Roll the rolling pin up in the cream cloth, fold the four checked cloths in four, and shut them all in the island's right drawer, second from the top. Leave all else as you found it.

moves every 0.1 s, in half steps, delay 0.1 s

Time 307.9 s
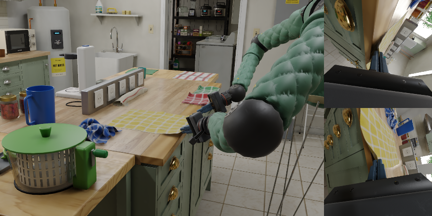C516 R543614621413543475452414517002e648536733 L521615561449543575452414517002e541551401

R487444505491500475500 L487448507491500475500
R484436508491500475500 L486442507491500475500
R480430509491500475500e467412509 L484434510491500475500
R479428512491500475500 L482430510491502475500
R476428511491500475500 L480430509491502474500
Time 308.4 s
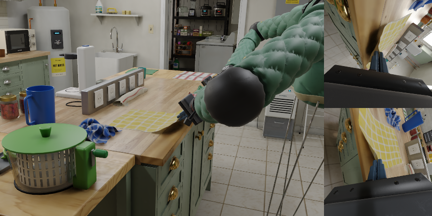C516 R539600623423557472436427523002e645521736 L517603563459557571436426523002e533538402

R479428512491500474500 L480430509491500474500
R481432511491500474500 L482434510489500476500
R481432511491500474500e475414494 L483434512489500476500e461422527
R481432511493500473500e476418492 L483434512489500474500e464426530
R482434510493500473500e473414488 L481436513489500474500e468434528
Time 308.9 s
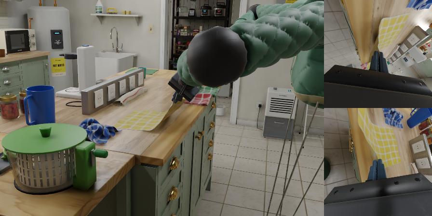C516 R533582626438571466422445529002e640497737 L511585566474571566422444529002e524519407

R481432513493500473500e476422487 L481434513488500472500e471438531
R481432513493500473500e483444489 L481432513489498474500e474442535
R483430512491500474500 L482430515489498474500
R485432512491502474500 L486432514491500474500
R485428512491502474500 L486428514491500474500
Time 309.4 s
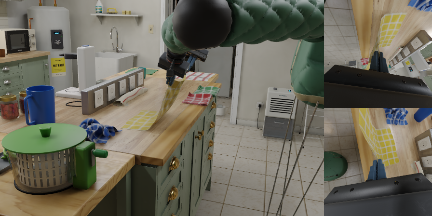C516 R527565630456581461411467532002e638480735 L506568570491581558411467532002e518503413

R486428509494500477500 L485430512491500480500
R484426510496500482500e480472490 L484428510492500484500e482466534
R484422510497500486500e482472491 L485424512493500486500e484464533
R485424512497500486500e479474488 L485424512493500487500
R487426511497500486500e476478487 L485424512492500488500
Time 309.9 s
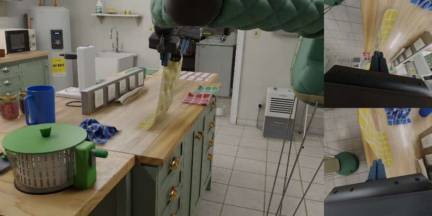C516 R522544633472586457407487534002e636470732 L500547574507586551407487534002e513491421

R485422512497500486500e474476486 L485422512493500487500
R485418512497500486500 L484420510493500487500
R488428508497500486500 L488426508494500489500
R495454504499500490500 L495452504495500493500
R500482500 L500482500
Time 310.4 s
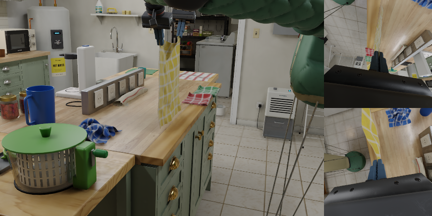C516 R518526636482587455406498534002e634465730 L496530576516587546406498535002e511485426

hold
hold
hold
hold
L501498497
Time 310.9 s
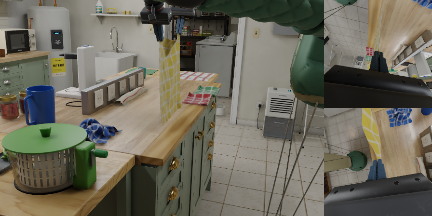C516 R518524637484588454406500534002e634464730 L496528577517587546406500535002e511484427

hold
L503498497
L503498497
hold
hold
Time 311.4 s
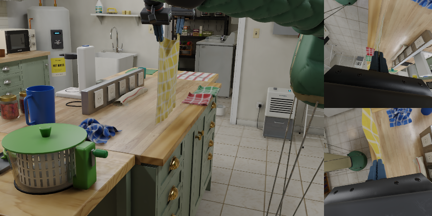C516 R518525637484588454406500534002e634464730 L496528576517587546406500535002e511484427

hold
hold
hold
hold
B500498500
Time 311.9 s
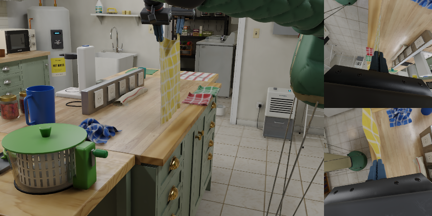C516 R518525637484588454406500534002e634464730 L496528576517587546406500535002e511484427

B500492500
B499483500
B499473500
B498464500
B498457500
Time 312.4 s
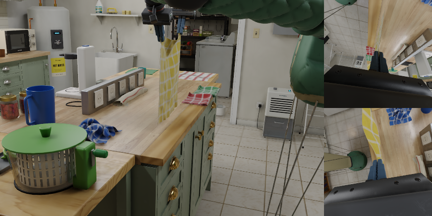C516 R521524643484588455406500534002e638465740 L499528583517587546406500534002e514484437

B498451499
B498446499
B497445499
R501496496 B497445499
B498447499
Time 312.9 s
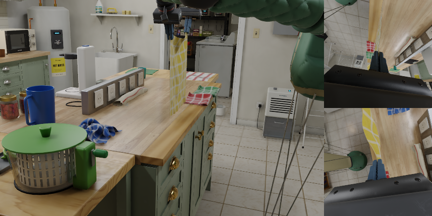C516 R530525668484587454406500534002e646464760 L509528607517587545406500535002e523484457

B498452500
B498456499
B498463499
B499472499
B499481500
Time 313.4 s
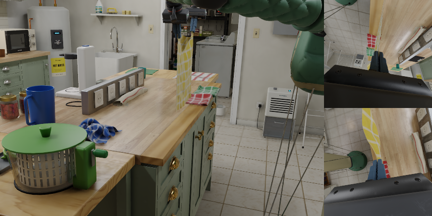C516 R540525692484587454406500534002e656464785 L519528632517588545406500535002e533484482

B499492500
hold
hold
hold
hold
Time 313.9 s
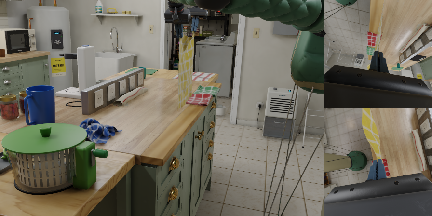C516 R541524694484588455406500534002e657464787 L519528634517587546406500535002e534484484

hold
R505498502 L505498502
hold
hold
L501496496
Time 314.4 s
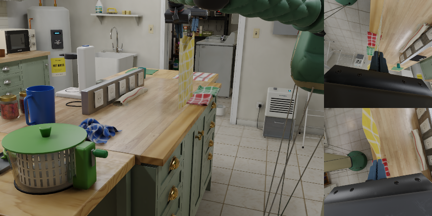C516 R542525695484587454406500534002e658464787 L520528635517588545406500535002e534484484

hold
hold
hold
hold
hold
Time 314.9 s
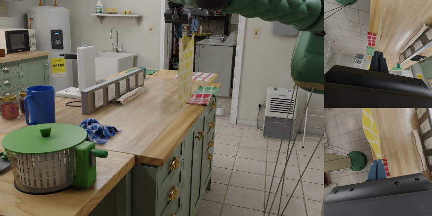C516 R542524694484588455406500534002e658464787 L520528634517587546406500535002e534484484

hold
hold
R508496469500512500500 L479496482500512500500
R515496440500524500500 L455494469500524500500
R517496424502530499500e469462479 L446494462500530500500
R516496426502530499500e466458476 L448494461500530500500
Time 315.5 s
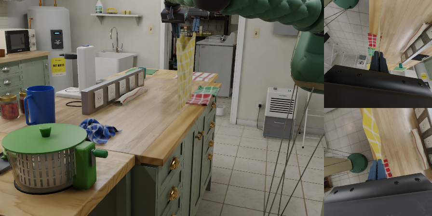C516 R543524687479588457410500544002e656460785 L514527631522587543411500545002e534487484

R515498429500530500500e462456471 L449494465500530500500
R514498431500530500500 L453494470498530501500
R512498434499532498500 L455496474498530501500
R511496436499532498500 L458496477498530501500e482506534
R509498435500530500500 L459496481498532501500e483500536
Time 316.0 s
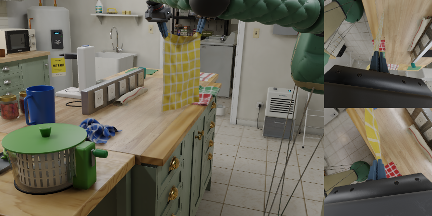C516 R546525669468588465427501568002e647446777 L500527622533588535426500568002e532489487

R507496436500530500500e443446446 L462494484499530503500
R504498439500530500500e441446442 L465496485499530503500
R503496437500530500500 L469496490500530500500
R497498439500532500500 L473500495500530500500
R494498443500532500500 L473496501499530503500
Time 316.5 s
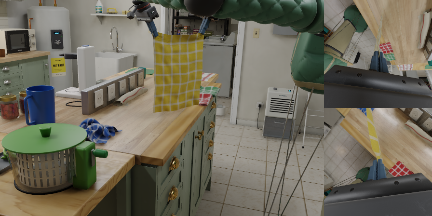C516 R546525652460588475448500585002e634430761 L489527618541588525448500586002e528489495

R492498441500530500500e431462427 L477496506499530503500
R490498438499530498500e429464421 L478496510499530503500
R488498432499532498500e427470414 L480498509499530503500
R488500430499532498500e426478412 L480500509499530503500
R485500427499530498500e427480407 L479500512499532503500
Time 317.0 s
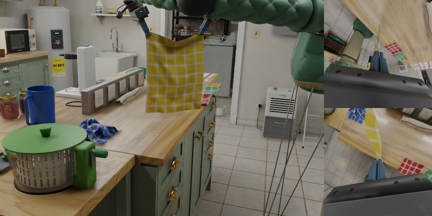C516 R543525637456589486471501596002e621421745 L483527619545588514471500596002e525488503

R484500427499530498500e430484406 L479500514499532503500
R483502430500530500500e434490405 L481502513501530504500
R485502433500530500500e439496407 L482502515501530504500
R486502437499530498500e445500411 L486502514499530503500
R487502441499532498500e448502414 L489502517499532503500e488490562
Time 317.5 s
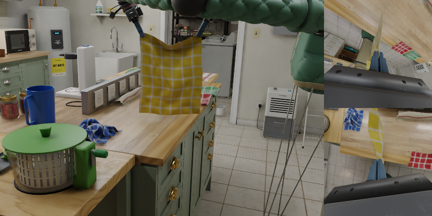C516 R538526618455589499498500600002e606414719 L476528622545589502498499600002e521488515

R491504452499530498500e456506424 L490504514499530503500e492474556
R494504460499530498500 L493502515499530504500e494464555
R497504473499530498500 L497504514499530504500e497468550
R500504487500528500500 L501504515501528502500e494484549
R505510502498518501500 L507510519499518503500e492506543
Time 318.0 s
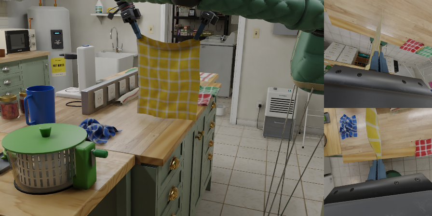C516 R534528605459590511526500596002e598412699 L473530626541590489526500596002e520480525

R510514516 L512516528497508503500e492516543
R515522535496500501500 L518522538494502502500e492516550
R519528548494500502500 L519526548494500502500
R523532560494500502500 L523532558494500502500
R528538566496500499500 L527538563
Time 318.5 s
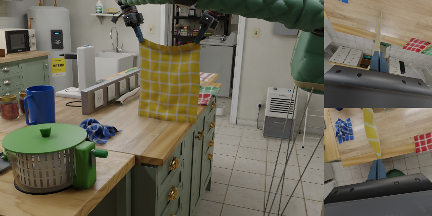C516 R536533610459590512534503594002e598413702 L476535633539590483534503594002e519480534

R529540568496500499500e505530562 L528540566496500501500e494526572
R529540568496502501500e507528561 L527540565497500503500e495522576
R527538565495502504500e507532561 L526536561495500504500e497524575
R527538565e506536566 L528538560e498530577
R525538559496500501500e506538564 L525536557496500501500
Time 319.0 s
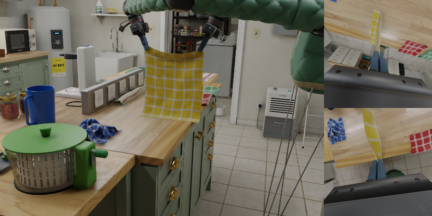C516 R543544628458590508534508594002e602418718 L482546650537590479534508594002e518484548

R524538555496500501500e506538559 L521538554496500501500
R522538556496500501500e508540559 L522538556496500501500
R522538556496500501500e510546562 L521536554497500503500
R524538555496500501500e510576588 L523538553497500503500
R525540553496500501500e511592596 L523538553496500501500
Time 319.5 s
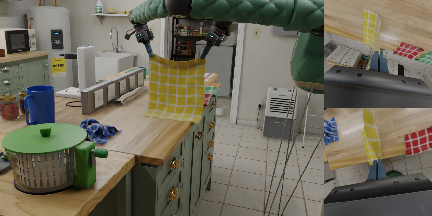C516 R549556645457590504534512593002e606430738 L487558666536590476534512593002e518491565

R521540552496502501500e517604600 L523538553496500501500
R521540554496502501500e525602595 L523538551496502501500
R523540551496500501500e534608596 L522538550496502501500
R521536548496500501500e538592582 L521534548497500503500
R521536546496500501500e543584572 L521534546497500503500
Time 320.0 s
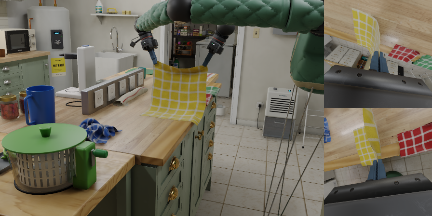C516 R554567659456590501534515593002e614454762 L493569681535589472534515593002e521496580

R519532542497500503500e548586568 L519532542496500501500
R519534542e551580565 L519534542496500501500
R518532545498500501500e552574556 L518530545
R517532543e556574554 L517530543
R517532543498500501500 L519530542
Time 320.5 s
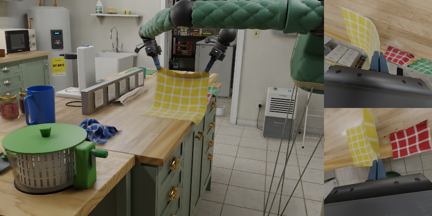C516 R558575670455589499533518593002e625469774 L497577692534589470534518592002e524501591

R517530543 L519530540498500501500
R517526541e553546534 L518526538
R518528538498500501500e560562536 L518526538499500503500
R518528538 L518526538
R516526539 L516526539498500501500
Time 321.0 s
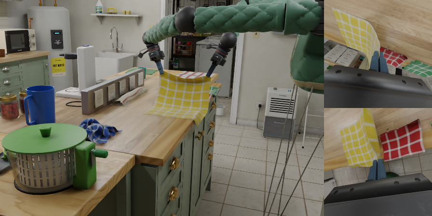C516 R563584682454589498533519592002e640483785 L501585703534589469533519592002e530508604

R515524537498502501500e552542522 L517524536
R515524535e560554525 L517524534
R516522533498500501500 L515520531499500503500
R509514520 L510512517
R504502505 L505502502
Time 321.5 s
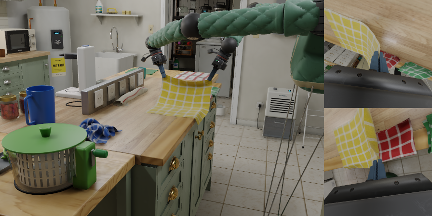C516 R566591693454589496533521592002e655494792 L505593714534589468533521592002e537514617

hold
hold
hold
hold
hold
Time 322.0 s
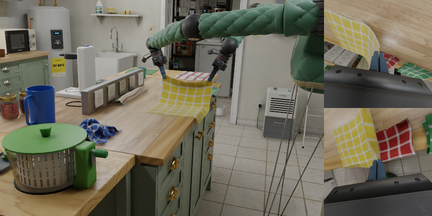C516 R567592694454589496533521592002e656494792 L505593715533589468533521592002e537514618

hold
hold
hold
hold
hold
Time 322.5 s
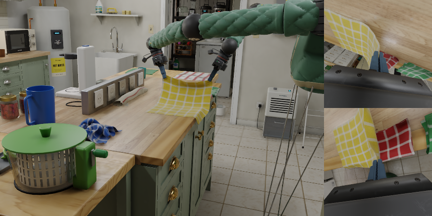C516 R567592694454589496533521592002e656494792 L505593715533589468533521592002e538514618

hold
hold
hold
R495488474506500498500 L496490476506502498500
R489482453511500496500 L490484455511502496500e478500461
R484480438515500495500 L485482440513500495500e470494445
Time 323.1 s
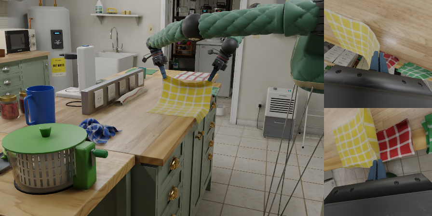C516 R566591691454589498533519593002e648493789 L505592713533589470534519592002e533513611

R486484437515500495500 L487484441513498495500e473502448
R488486443513500495500 L489484446513500493500e481508452
R491490446513500495500 L492488448514500493500e479512448
R492492448513500495500 L493490450513500495500e482512449
R492496448513500495500 L490496448513500495500e484516450
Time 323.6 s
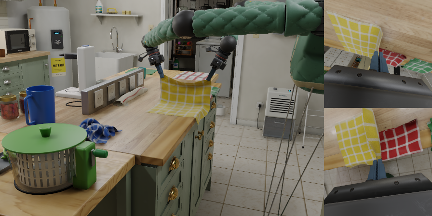C516 R562588678458590509534506594002e628490780 L501590700538590480534506594002e525510594

R489498445517502494500 L489498446517500494500
R487504439519500493500e398494422 L487504441521500493500
R486510437521500493500e400498417 L487510439521500493500
R487516439521500493500e406504415 L487512439520500491500
R490518442521500493500e415512416 L491514444520500491500
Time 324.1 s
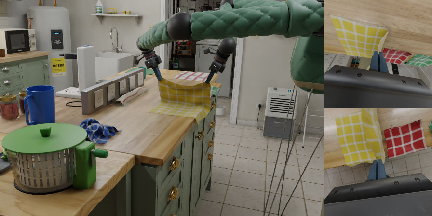C516 R559589662464590524534488593002e598488757 L497591684543590496534488593002e519515568

R491520446521500493500e420514412 L490520448521500493500
R491522450521500493500e427516414 L491520450521500493500
R490522455519500493500e437514418 L490518455521500493500
R492522460516500496500 L490518459520500495500
R492520465512500498500 L491520463518498496500
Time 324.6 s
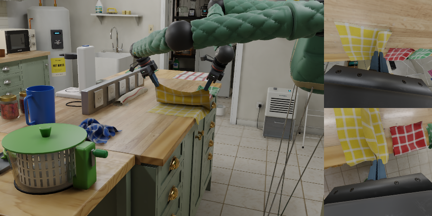C516 R556595650469587539532471590002e583489739 L495596672549587510533471590002e519521553

R491522469510498499500 L493520469516498496500
R491524469510498499500 L492520471516498496500
R492526471511498500500 L492522473516500496500e507532483
R494526472511500500500 L492524473516500496500
R494524477508500499500 L493522475516498496500
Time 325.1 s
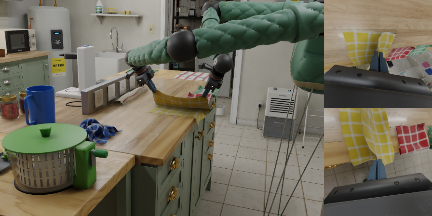C516 R552603640470582548531461586002e572496721 L491603663552582525531455584002e520530538

R494524477508498499500 L494520479516498496500
R494524479510498499500 L497522480516498496500
R495522480510500499500e479516454 L495520480516498496500
R497522480508500499500 L495520480516498496500
R496520482508498499500 L496518482514500497500
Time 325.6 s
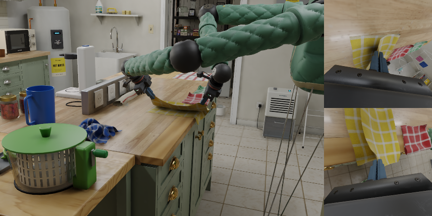C516 R550610634471578555530453583002e566501709 L489610657554576537528443577002e523538529

R496518484508498499500 L496516484512500498500
R496518484508500497500 L496518484510500499500
R498518484506500498500 L496518484508500497500e508524510
R497516486506500498500 L497516486508500497500e507522513
R498516488506500498500 L498514488508500497500e507522513
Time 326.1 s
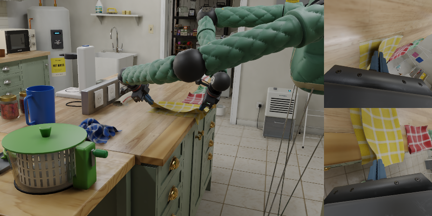C516 R548615630472575559529448580002e564505703 L487615652556571543526436572002e525543526

R498516488506500498500 L500516487508500497500
R500514487506500498500 L498514488508500497500
R499512492 L499512492508500497500
R501506496502500499500 L501506496
hold
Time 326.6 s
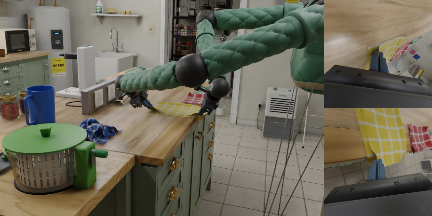C516 R547619627473573563528443578002e563509696 L486619649558566548524430567002e528547524

hold
hold
hold
hold
R503498501 L503496503
R503498503 L504494505
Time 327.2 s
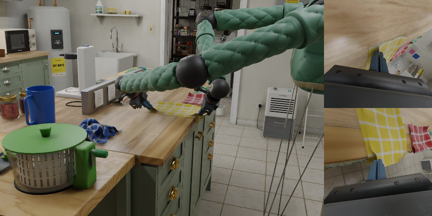C516 R547620626473573563528443577002e562509696 L486620649558566548524430567002e528548524

hold
hold
hold
hold
R502504495 L500502494
R501508491 L498506488
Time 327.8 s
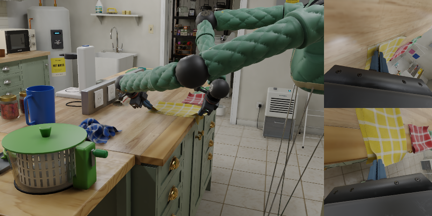C516 R547620627473573563528443577002e562510696 L486619649558566548524430567002e528548524

R500506494 L499504490
hold
hold
hold
hold
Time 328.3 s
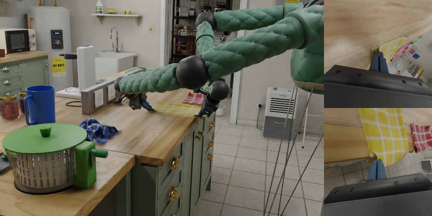C516 R547621625473573563528443577002e562511695 L485621648558566548524430567002e528548523

hold
R503498501502500499510 L504498499500500500510
R503498501502500499506 L502496499500500500505
R504496501501500502508 L503496501500500500506
R504494501 L503494503
